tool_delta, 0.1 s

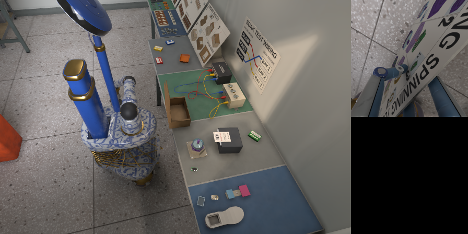R -520 1573 1332, -17 98 -4, 96 18 22, 0, tips 0 -12 145, 5 1 146, -4 1 146. Base. Camera 1808, 3 80 60, 100 -4 0

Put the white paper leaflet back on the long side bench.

R499473494489500500536t500524484i466483468m534482467 B500500500
